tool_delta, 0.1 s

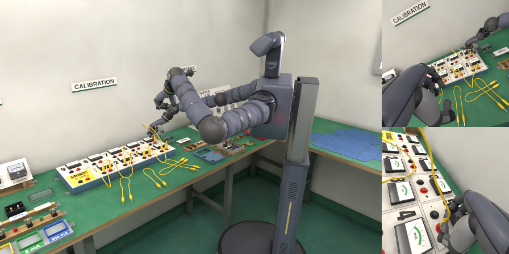R -229 705 1549, -8 95 -30, -100 -6 7, 2, tips 18 34 106, 19 56 108, 6 45 63, -10 43 56, -22 42 51. L -100 405 1187, 14 98 16, 75 0 -66, 14, tips 17 -27 107, 17 -67 107, 6 -43 74, -10 -40 66, -21 -39 60. Base. Camera 776, 0 37 93, 100 0 0

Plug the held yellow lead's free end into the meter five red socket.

R497498510501500500498t502520487i505478483m500500500r500500500l500500500 L499499501500500500499t500500500i500500500m501500500r500500500l500500500
